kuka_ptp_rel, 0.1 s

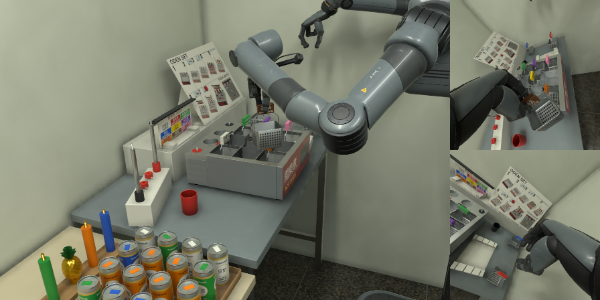R joints 5 83 1 121 66 -68 35, 544 -388 414, 0 -1 -100, 100 0 0, 27, tips 17 25 124, 25 68 124, 6 69 125, -13 40 66. L joints 19 54 -11 111 -106 76 160, 489 167 336, -1 1 -100, -62 78 2, 8, tips 16 -34 123, 25 -58 124, 6 -57 125, -14 -43 56. Torso joints 786. Base. Camera -37 1277 741, 47 -78 -40, -87 -50 -5

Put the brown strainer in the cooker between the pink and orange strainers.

L: PTP_REL {A1 0.45, A2 -2.40, A3 0.07, A4 0.86, A5 -3.52, A6 1.38, A7 3.24}
L: GRIP(0.0)
